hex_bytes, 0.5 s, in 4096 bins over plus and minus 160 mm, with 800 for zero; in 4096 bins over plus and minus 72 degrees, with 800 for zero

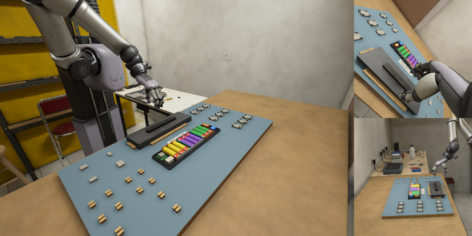R -98 220 594, 1 100 2, 75 1 -67, 54, tips 13 6 105, 18 72 106, 3 73 105, -11 73 102. Base. Camera 350, -2 44 90, 100 4 0

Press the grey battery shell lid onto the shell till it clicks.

done
